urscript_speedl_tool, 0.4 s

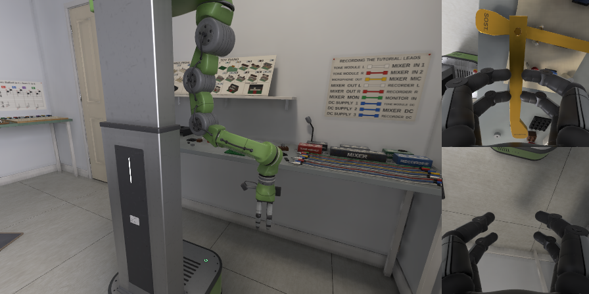R 170 447 682, 0 100 0, 23 0 97, 60, tips 18 -38 147, 18 38 147, -18 38 147, -18 -38 147. L -449 239 1460, -1 100 -1, 27 1 96, 13, tips 19 15 129, 18 -14 130, -18 -13 130, -18 15 130. Base. Camera 1107, 1 24 97, 100 -2 0

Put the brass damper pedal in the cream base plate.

speedl(in_tool([0.000, 0.000, 0.000, 0.00, 0.00, 0.00]), a=5) # right
rq_move(134) # right
set_thumb([0.000, 0.000, 0.000]) # right
set_index([0.000, 0.000, 0.000]) # right
set_middle([0.000, 0.000, 0.000]) # right
set_ring([0.000, 0.000, 0.000]) # right
speedl(in_tool([-0.006, 0.040, -0.004, -0.01, -0.01, 1.28]), a=5) # left
rq_move(255) # left
set_thumb([0.000, 0.000, 0.000]) # left
set_index([0.000, 0.000, 0.000]) # left
set_middle([0.000, 0.000, 0.000]) # left
set_ring([0.000, 0.000, 0.000]) # left
set_base([0.000, 0.000, 0.000])
